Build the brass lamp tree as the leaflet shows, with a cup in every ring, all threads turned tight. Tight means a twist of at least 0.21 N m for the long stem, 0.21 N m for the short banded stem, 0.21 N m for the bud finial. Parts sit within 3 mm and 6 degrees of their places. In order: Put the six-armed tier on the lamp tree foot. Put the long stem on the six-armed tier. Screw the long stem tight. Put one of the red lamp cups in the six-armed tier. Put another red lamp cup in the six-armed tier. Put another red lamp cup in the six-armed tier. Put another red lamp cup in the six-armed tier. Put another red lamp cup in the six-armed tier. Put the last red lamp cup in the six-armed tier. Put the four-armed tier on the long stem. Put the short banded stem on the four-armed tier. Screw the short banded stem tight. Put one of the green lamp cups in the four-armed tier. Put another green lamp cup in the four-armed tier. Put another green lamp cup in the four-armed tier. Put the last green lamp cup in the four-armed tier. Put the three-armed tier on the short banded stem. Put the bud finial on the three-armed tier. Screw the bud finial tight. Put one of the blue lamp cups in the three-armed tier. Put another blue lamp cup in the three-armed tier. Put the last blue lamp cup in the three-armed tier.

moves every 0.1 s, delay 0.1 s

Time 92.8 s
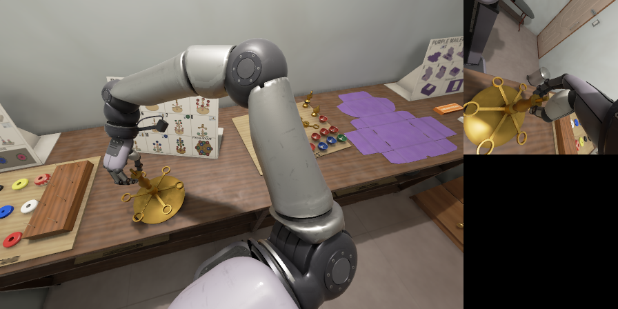C554 R432592304500600500459500409019t509523604i521553605m509556605r491536547e507526309 E469554

R499499499500524500500
R499499499501524500500
R499499499501524500500
R499499499500521500500t515541476m496477488
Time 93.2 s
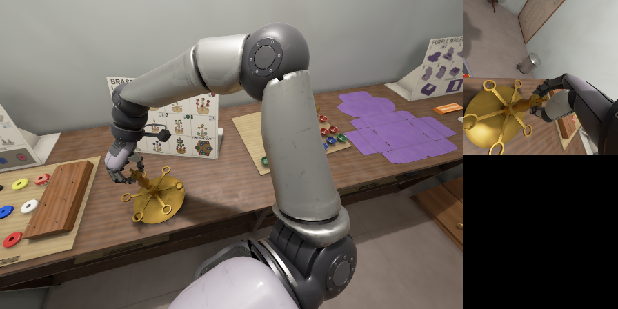C554 R432592304500600500435500424019t508523604i521553605m508556605r491536546e512522306 E469554

R499499500500516500500
R499500499500497500500
Rt517541475m500479489
hold
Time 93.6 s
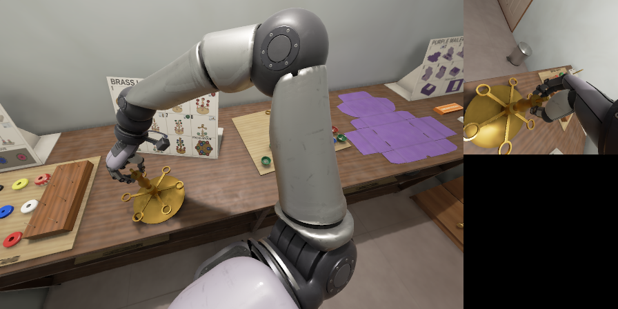C554 R432592304500600500424500435018t507524604i521553605m504555605r491536546e514519304 E469554

Rt517541475i495479491m502482491
Ri495477490m504485493
hold
R501500496500504499500t513540476i495475489m501484492
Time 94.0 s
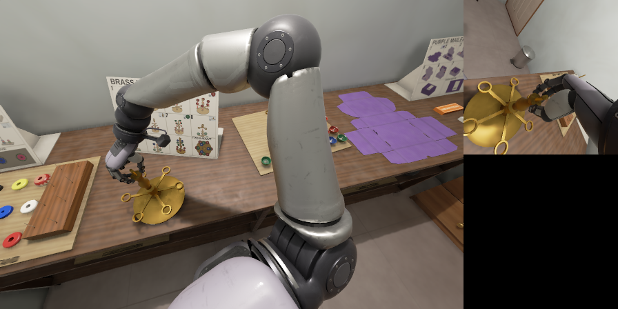C554 R432592304500600500428500431017t512524604i522555606m503552604r491536546e513520305 E469554

R502499495501507499500
R502499496501507500500
hold
Rm503487493
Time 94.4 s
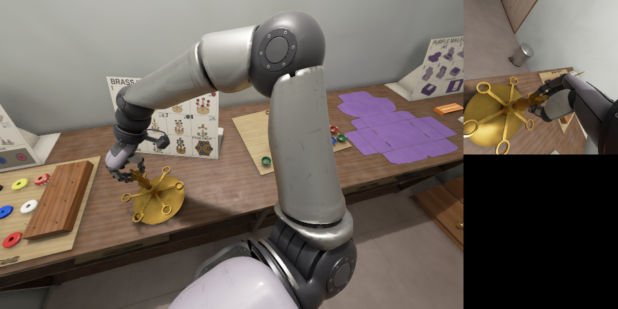C554 R432592304500600501424500435017t511524604i517556606m501551604r491536546e514519304 E469554

hold
hold
R501499498500500500500
hold
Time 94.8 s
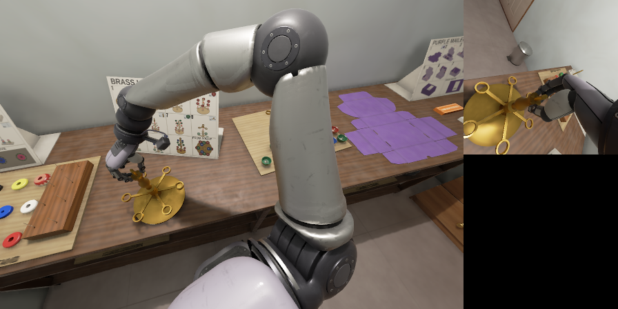C554 R432592304499600501423500436017t513524604i517557606m504551604r491536546e515519304 E469554

hold
Rt510540477m500487493
R502499496
Rt506524491i501484495m501493497
R502499494t501502500i500498500m501500500
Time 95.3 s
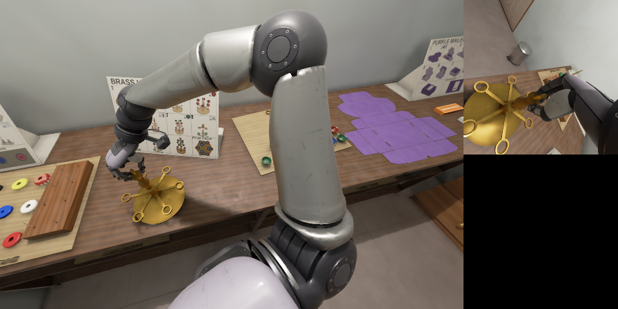C554 R432592305499600501424500435016t514524604i516557606m503549603r491536546e515519304 E469554

R503499494500501499500t500499500i499501500m501502500
Rt501498500i499503500m500503500
R503500495t501498499i499504500m500504500
Rt501493499i500507499m500507500r500499502
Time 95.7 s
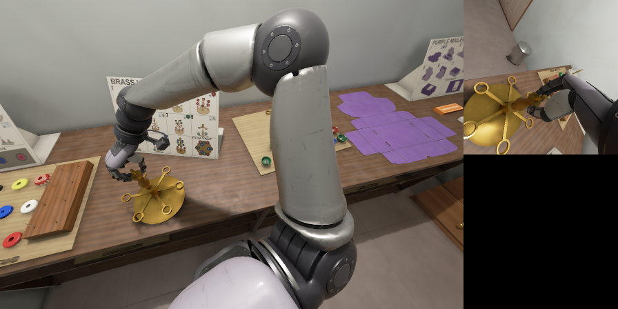C554 R432592304500600501423500436024t513520604i516559606m504554604r491536546e515519304 E469554

Rt500490500i502507500m501512501r500498505
Rt500493501i503504500m501513501r500498506
Rt499497501i503501500m501506501r500498505
Rr500499504
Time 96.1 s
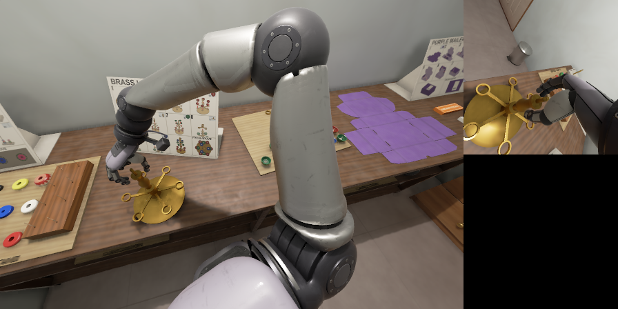C554 R432592304500600501423500436042t513512605i518566606m505567605r491534552e514519304 E469554

Rt500501500i501500500r500500503
R500499499i501500500m500499500
R500496499
R500490499
R499480499
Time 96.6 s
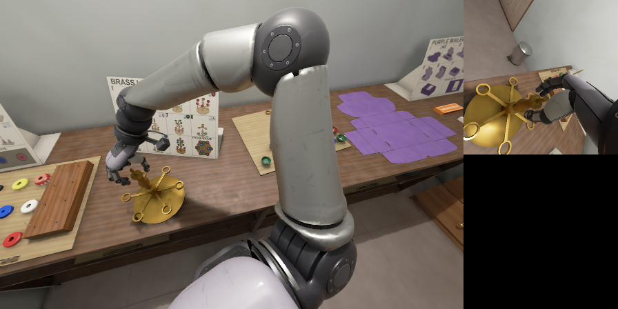C554 R432592304500600501423500436041t513512605i520566606m505566605r491534555e514519304 E469554

R500465499
R508457504500498500500
R524458513500496500500
R540469523500494500500t500495500i500505500m500505500
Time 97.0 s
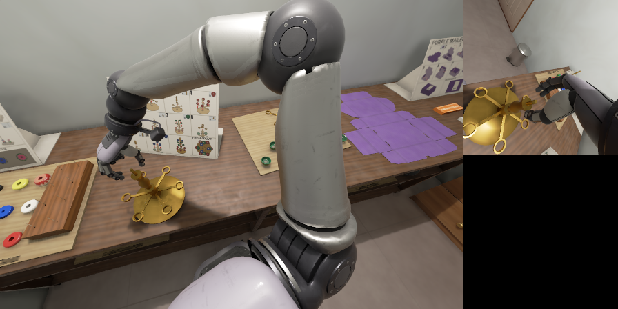C554 R433582304500600501423500436041t513513605i520566606m505566605r491534555e517516301 E469554

R552484531500493500500
R557497534500492499500
R559506535499491499500
R559510535500491499500
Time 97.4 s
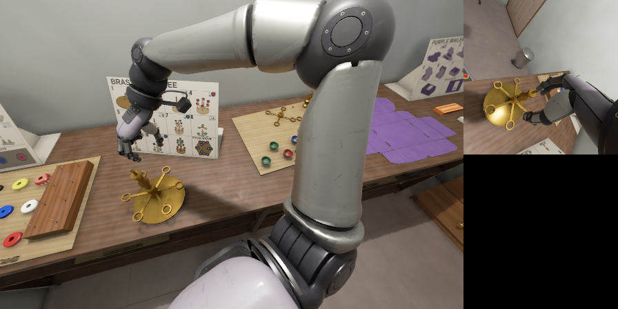C554 R448574314499600501428500430049t513508605i520570606m505570605r491534555e530516304 E469554

R559512534500491499500
R560514533500492499500e535515507
R561515531500492499500
R561515529500491499500
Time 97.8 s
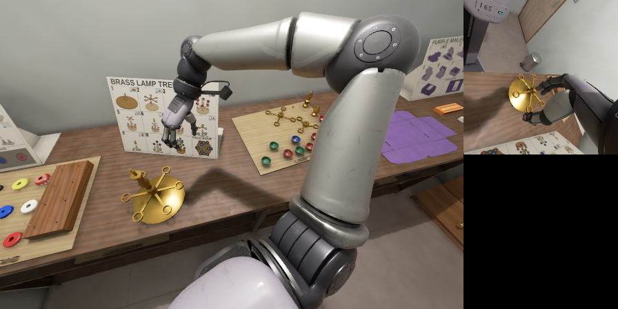C554 R468578326500600500436500423050t513508605i520570606m505571605r491534555e543521307 E469554

R562515527500491499500
R563514525500491499500
R564514523500491499500
R565515521501491499500
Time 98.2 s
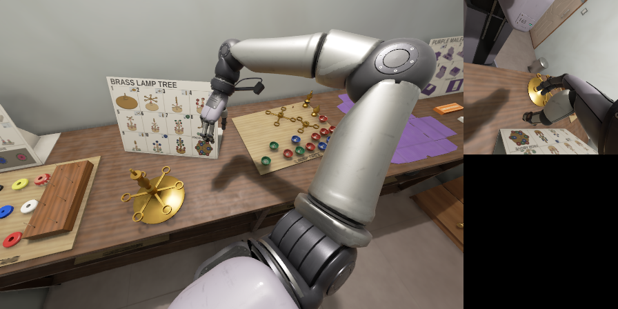C554 R489583335500600500444500417050t513508605i520570606m505571605r491534555e555527309 E469554

R565515519501491499500
R566515517500492499500
R566515515500492499500
R567515514500492499500
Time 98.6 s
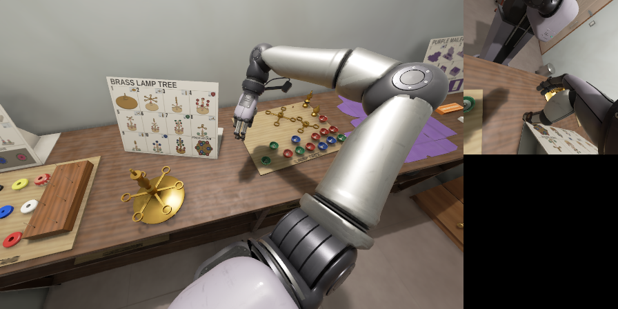C554 R512588343499600500452500412050t513508605i520570606m505571605r491534555e565535308 E469554

R566516512500491499500
R566519511500491499500
R564524510500491499500
R561531510500492499500
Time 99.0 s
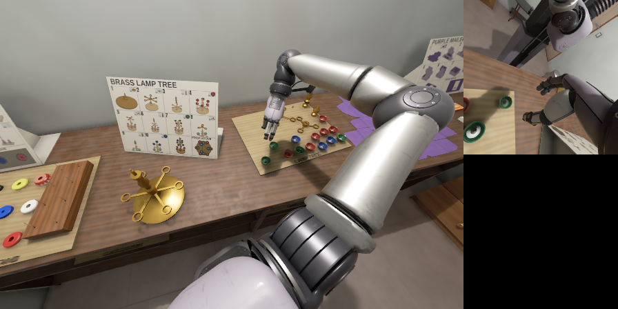C554 R534594347499600500461500408050t513508605i520570606m505571605r491534555e574542306 E469554

R555539509500493499500
R544544508501494499500
R529544505
R516537502
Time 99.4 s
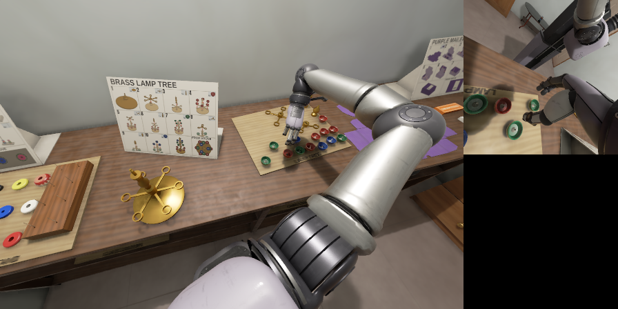C554 R553606351499600500469499405050t513508605i520570606m505571605r491534555e578550305 E469554

R506522500
hold
hold
hold
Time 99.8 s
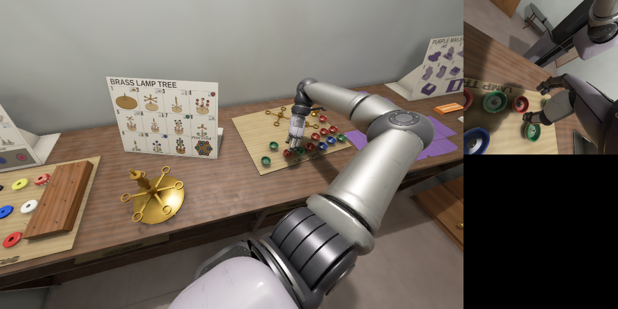C554 R557615351500600500471500404050t513508605i520570606m505571605r491534555e579554306 E469554

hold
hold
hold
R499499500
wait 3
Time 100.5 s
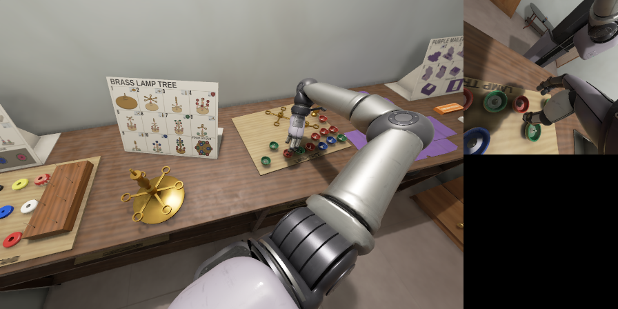C554 R557615352500600501471501404050t513508605i520570606m505571605r491534555e579554306 E469554

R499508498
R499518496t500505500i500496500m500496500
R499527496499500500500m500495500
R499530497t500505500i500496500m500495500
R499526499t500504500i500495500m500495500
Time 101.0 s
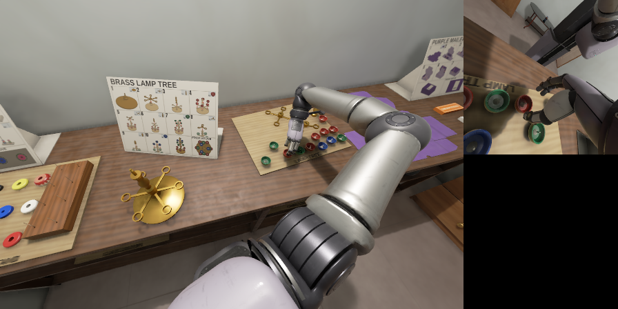C554 R557620351500600500471500404044t513511605i520568606m505568605r491534555e579555307 E469554

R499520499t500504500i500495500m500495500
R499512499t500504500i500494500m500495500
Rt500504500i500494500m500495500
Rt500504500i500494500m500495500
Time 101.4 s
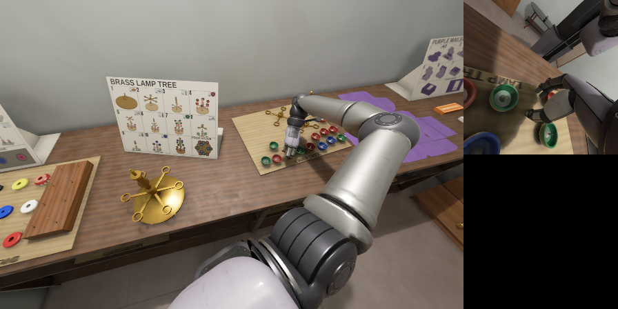C554 R557628351500600500471500404034t513515605i520562606m505562605r491534555e577557308 E469554

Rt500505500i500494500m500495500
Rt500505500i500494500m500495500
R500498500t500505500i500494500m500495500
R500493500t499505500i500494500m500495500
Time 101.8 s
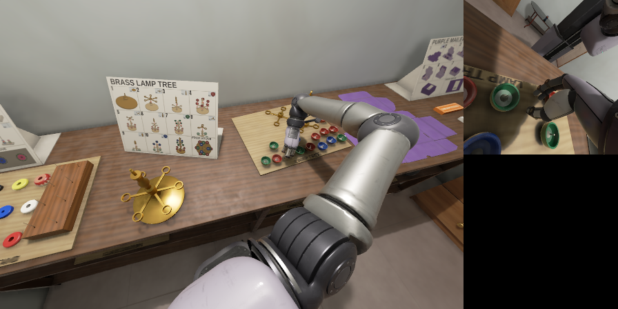C554 R557629351500600500471500404022t513521605i520555606m505556605r491534555e577557309 E469554

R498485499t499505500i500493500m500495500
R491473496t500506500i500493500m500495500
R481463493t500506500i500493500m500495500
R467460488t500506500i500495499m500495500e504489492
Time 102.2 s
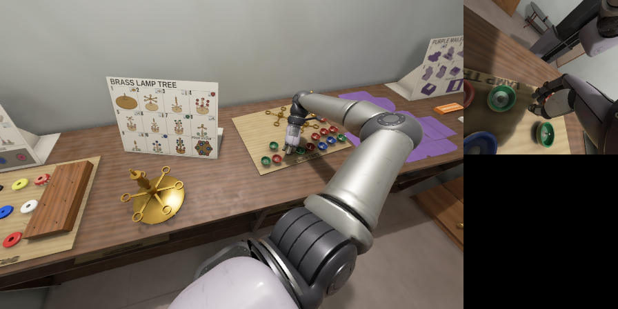C554 R556625350500600500471500404009t512527605i520547606m505550605r491534555e578556307 E469554

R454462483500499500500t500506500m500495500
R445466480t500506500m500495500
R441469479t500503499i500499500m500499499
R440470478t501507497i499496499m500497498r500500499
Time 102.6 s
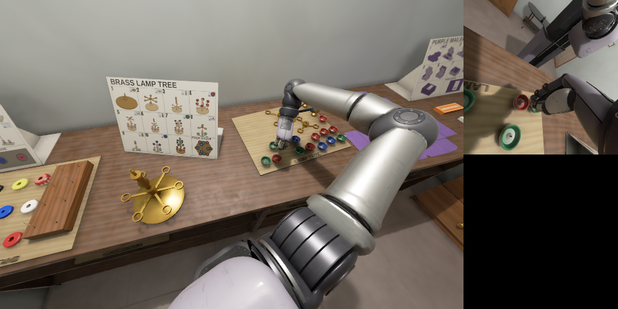C554 R543612346500600500471500404000t513533605i520542605m505544606r491534555e578551306 E469554

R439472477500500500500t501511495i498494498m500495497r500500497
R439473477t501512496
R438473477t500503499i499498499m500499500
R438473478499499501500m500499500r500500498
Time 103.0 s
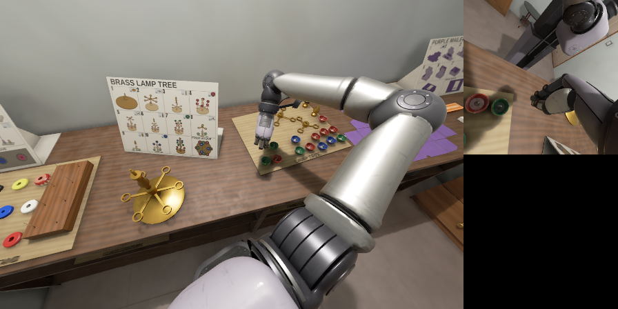C554 R523602338501600501472501404000t513536604i520541605m505542604r491534553e572542307 E469554

R438473478
R438473478r500501498
R438473478r500501499
R438473478
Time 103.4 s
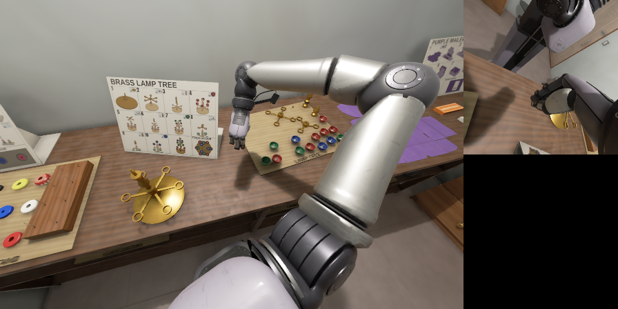C554 R503593331501600500473500404000t512535604i520542605m505542605r491534551e561533309 E469554

R438473478500499501500
R437473478
R437473477
R437473477
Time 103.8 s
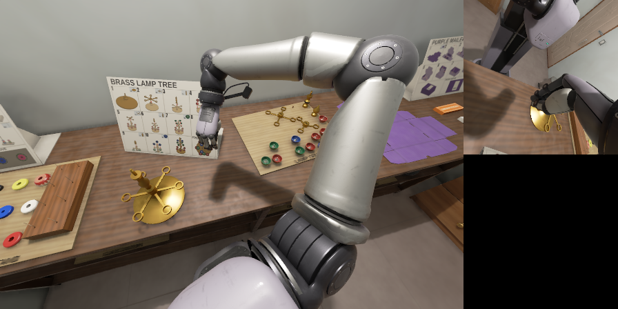C554 R482584324501600500473500404000t512535604i520542605m505542605r491535550e547526310 E469554

R438474477
R439473477
R439473477500499500500
R439473477
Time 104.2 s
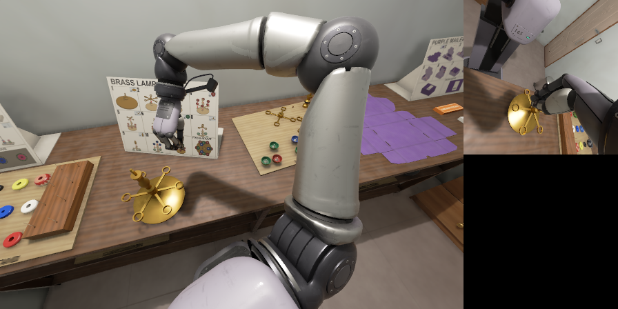C554 R461575316500600500474500404000t512535604i520542605m505542605r491535550e530521309 E469554

R438475477
R437479477
R437486477
R439502477500499501500
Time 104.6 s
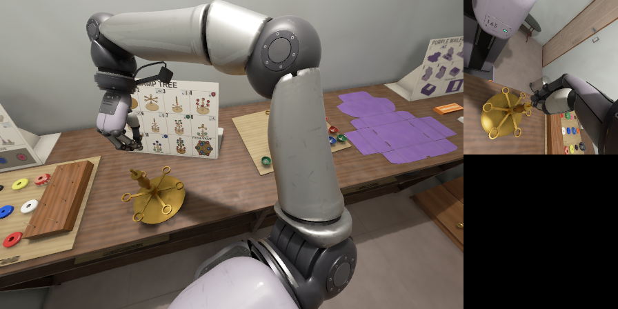C554 R440566309501600500475500403000t512535604i520542605m505542605r491535550e511521306 E469554

R443519478
R452537482
R462550486
R473560490
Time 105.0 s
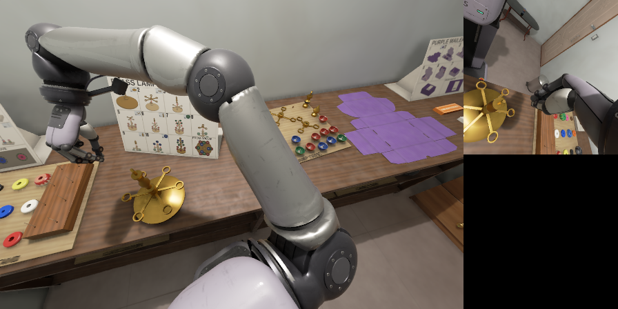C554 R421571302501600500476500403000t512535604i520542605m505542605r491535550e493529302 E469554

R481565493
R488567495
R492566496
R496559497
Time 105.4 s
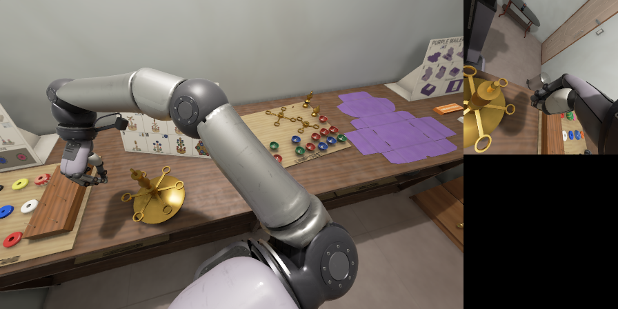C554 R413592299501600500476500403000t512535604i520542605m505542605r491535550e485538303 E469554

R499548498
R500530499
R501514499
hold
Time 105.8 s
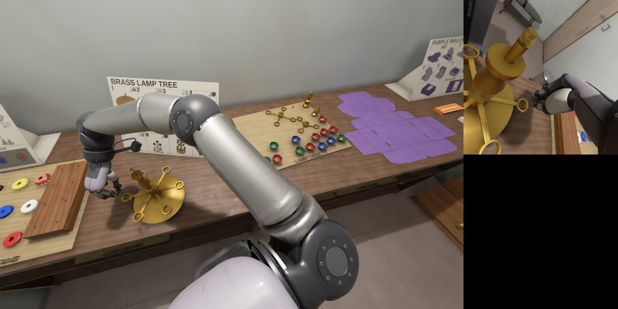C554 R412610298500600500476500403000t512535604i520542605m505542605r491535550e483545305 E469554

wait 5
R501500499
hold
hold
hold
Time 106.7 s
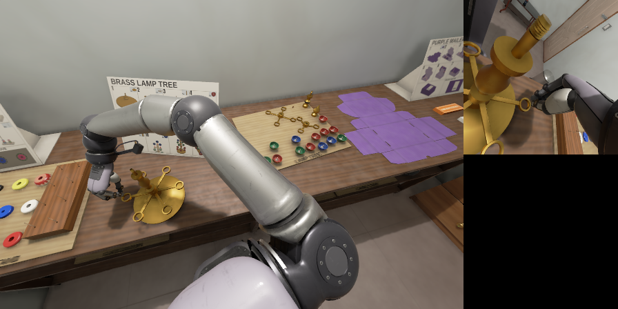C554 R412611299500600500475500403000t512535604i520542605m505542605r491535550e483545305 E469554

R501484499r500500501
R502467500t500496501i501505501m500506501r500500502
R505449501t500483501i502517502m500517501r500499504
R510440502t500474500i501526500m501525500r500499504
R518437505t500477500i501523500m500522500r500499503
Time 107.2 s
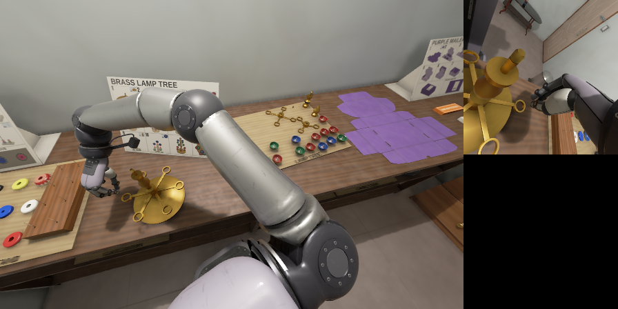C554 R413602299500600500475500403004t512531605i521547606m505548606r491535552e485541304 E469554

R527439508i499514498
R538448512i499506499
R548458515500501500500
R557474518
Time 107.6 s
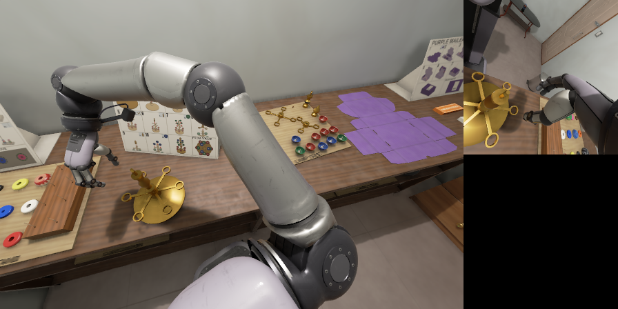C554 R421582302500600500475500403049t512509605i521570605m505570606r491534555e494531304 E469554

R562488520e556478508
R564501520
R563508520
R563513520500501499500
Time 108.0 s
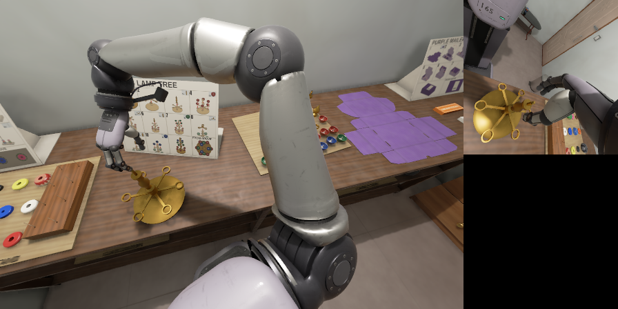C554 R441576309499600500474500403050t512508605i520570605m505570606r491534555e512522307 E469554

R563515521
R563515520
R563515520
R563515520
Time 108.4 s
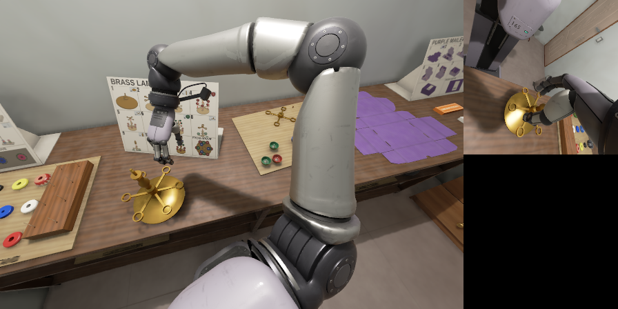C554 R462580316500600500473500404050t512508605i520570605m505570606r491534555e531522310 E469554

R563515520
R563515520500501500500
R563515520
R562515520
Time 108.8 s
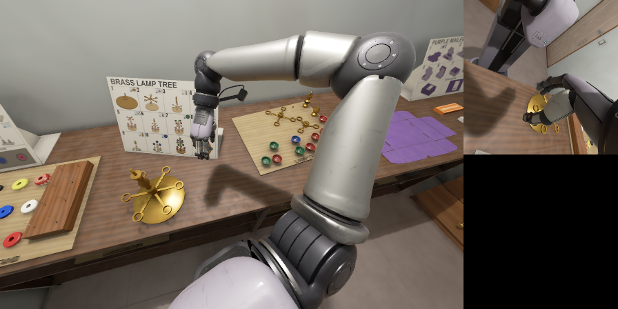C554 R484586323499600500473500404050t512508605i520570605m505570606r491534555e549526310 E469554

R562515521
R562515521
R563515521500501498500
R563517521
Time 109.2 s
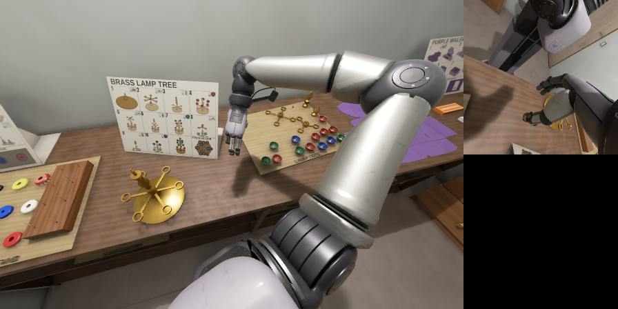C554 R505591331499600500472500404050t512508605i520570605m505570606r491534555e564534308 E469554

R562519521
R560523520
R558528520
R553536518500501499500
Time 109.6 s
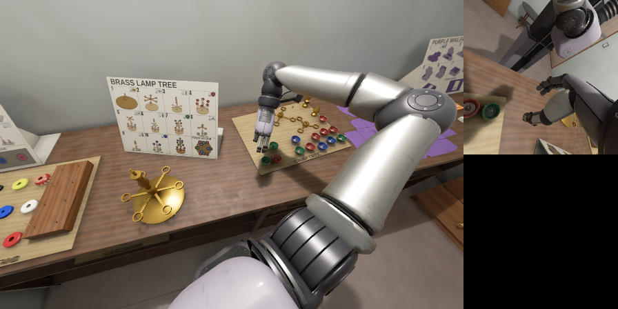C554 R526598338499600500471500404050t512508605i520570605m505570606r491534555e575543305 E469554

R546542516
R532544511
R519540506
R508527502
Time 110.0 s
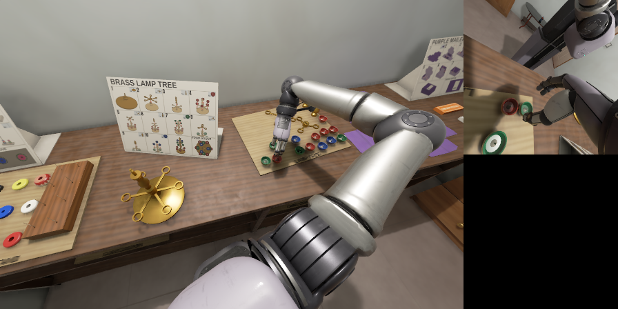C554 R542611344499600499471499404050t512508605i520570605m505570606r491534555e580552304 E469554

hold
R501504500
hold
hold
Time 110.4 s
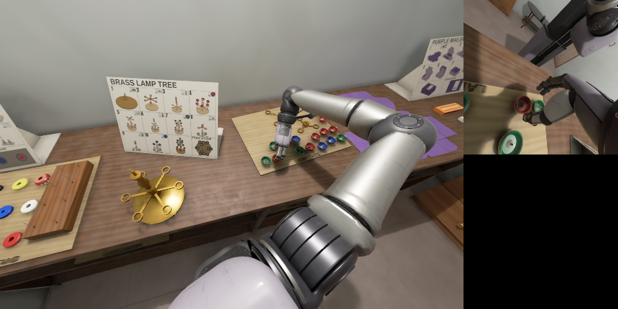C554 R545618344500600500471500404050t512508605i520570605m505570606r491534555e580555305 E469554

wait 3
R498499500
hold
R498499500
hold
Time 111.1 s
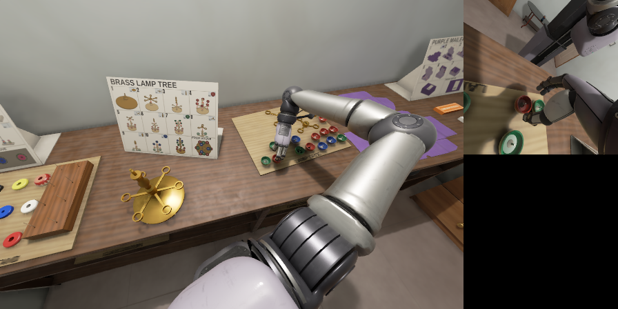C554 R545618344500600500471500404050t512508605i520570605m505570606r491534555e580555305 E469554

hold
R499507498
R499515497
R499522497
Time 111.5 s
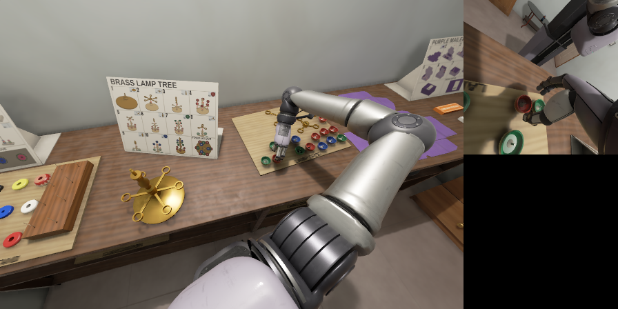C554 R544619344500600500471500404050t512508605i520570605m505570606r491534555e580555305 E469554

R499523498t500504500i500496500m500495500
R499520499t500505500i500495500
R499515500i500495500m500495500
R499509500t500504500i500495500m500494500
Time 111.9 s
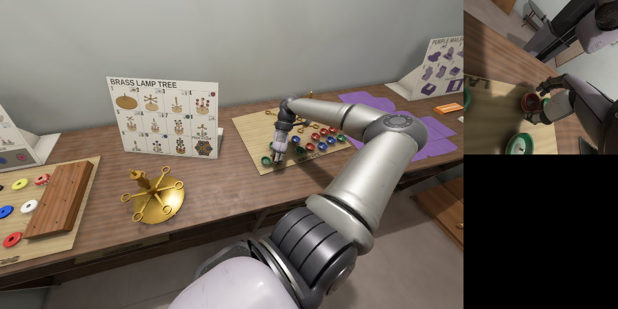C554 R544627344500600500471500404043t512511605i520567605m505566606r491534555e579556307 E469554

Rt500504500i500495500m500494500
Rt500504500i500495500m500494500
Rt500499500i500495500m500499500
Rt500501500i500499500m500498499
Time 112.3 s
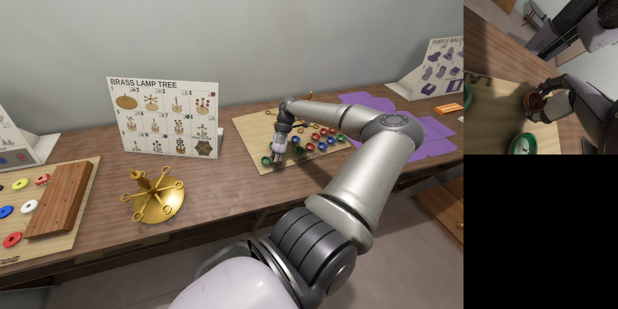C554 R544629344500600500471500404036t512513605i520561605m505561606r491534555e579557307 E469554

R500500499t501507499i499499500m500497499
Rt501512498i499497499m500495498r500500498
R500499499t501514498i499495499m500494498
R499494499r500500497
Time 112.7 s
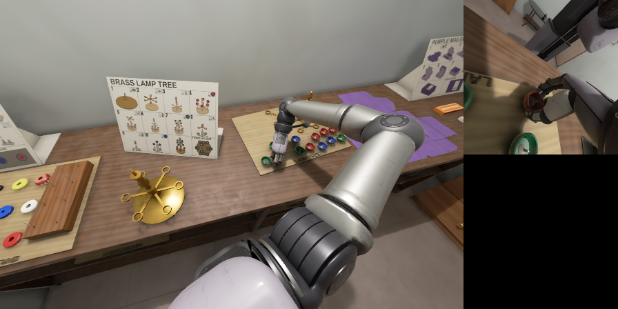C554 R544629344500600500471500404034t513514605i520561605m505561605r491534554e579557307 E469554

R499486499i500494499m500493498
R499475500r500500498
R500469499r500500498
R500475499
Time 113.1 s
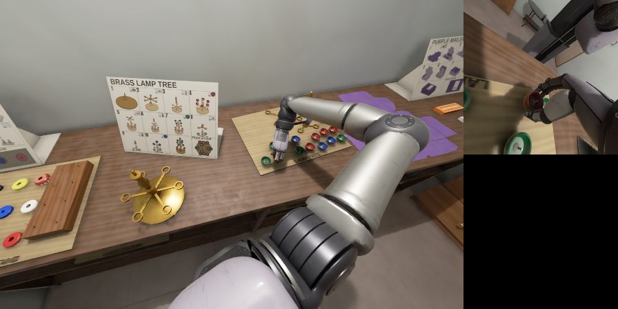C554 R544624344500600500471500404034t513514605i520560605m506561605r491534552e579556306 E469554

R499486499r500500498
hold
R499498500t500513498r500501498
hold
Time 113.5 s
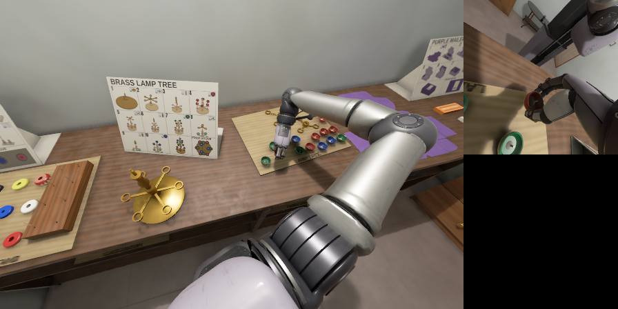C554 R544619344500600500471500404034t513514605i520560605m506561605r491534549e580554305 E469554

hold
R489489496r500501499
R478479492
R462471487
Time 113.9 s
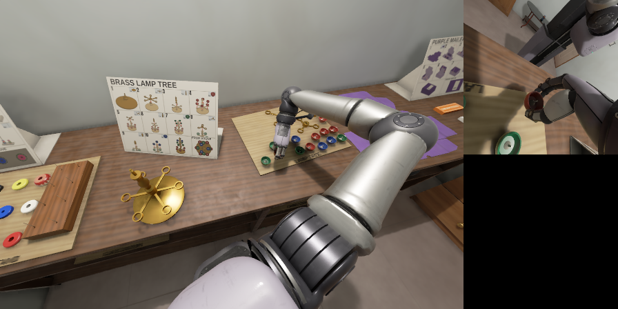C554 R543617343500600500471500404033t512514605i520560605m506561605r491535548e580554305 E469554

R451470483500499500500
R444471480
R441473479
R439474479
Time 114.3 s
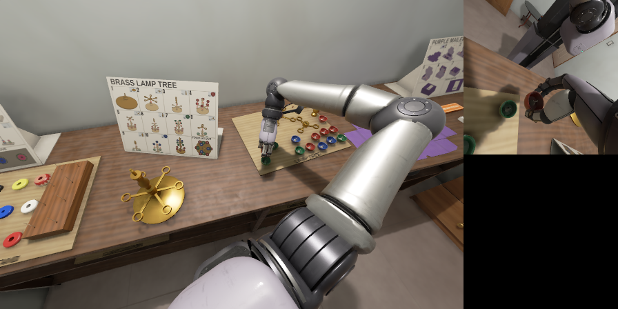C554 R527607338501600500472500404033t512514605i520560605m506561605r491535548e576547306 E469554

R439475479
R438476479500499501500
R438477478
R438477478
